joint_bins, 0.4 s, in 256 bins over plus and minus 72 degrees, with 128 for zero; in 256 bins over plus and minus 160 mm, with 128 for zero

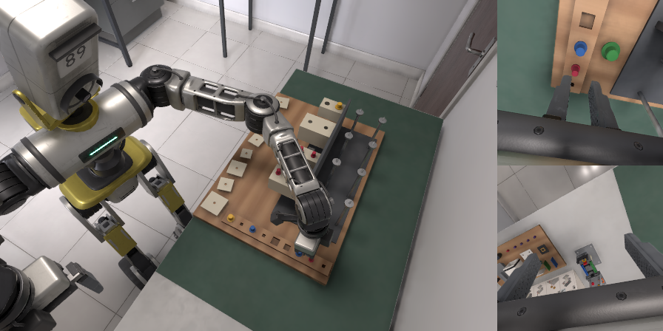R joints 150 36 -125 81 -47 104 -145, 420 -240 370, 0 0 -100, 0 100 0, 110. L joints 90 25 -87 57 81 -86 46, 617 207 92, 17 5 -98, -24 97 1, 24. Torso joints 383. Base. Camera 671 -102 877, -37 41 -83, 74 67 0

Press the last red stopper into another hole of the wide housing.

128 128 128 128 128 128 128 255 125 124 128 121 126 132 126 56 128 128 128 128
